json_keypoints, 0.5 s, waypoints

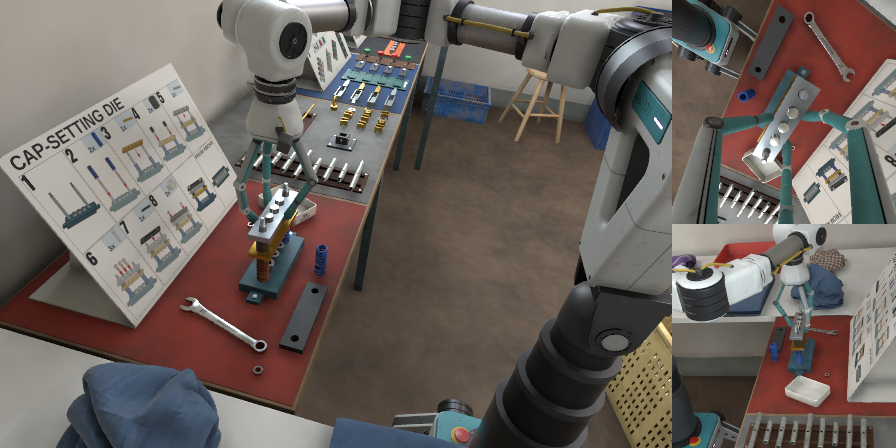R 538 -40 126, 0 0 -100, 100 0 0, 49, tips 0 -24 198, 28 21 200, -27 21 201. Base. Camera 313 574 597, 15 -79 -60, -96 -25 9
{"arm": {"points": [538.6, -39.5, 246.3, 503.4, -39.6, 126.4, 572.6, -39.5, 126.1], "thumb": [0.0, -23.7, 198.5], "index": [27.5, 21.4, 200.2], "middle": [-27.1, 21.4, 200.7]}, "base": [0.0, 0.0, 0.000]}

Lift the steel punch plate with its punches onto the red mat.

{"arm": {"points": [539.9, -38.8, 286.8, 512.7, -38.8, 166.9, 567.0, -38.7, 166.8], "thumb": [0.0, 2.6, 189.5], "index": [29.7, 8.4, 199.3], "middle": [-28.8, 8.4, 199.8]}, "base": [0.2, 0.1, 0.000]}
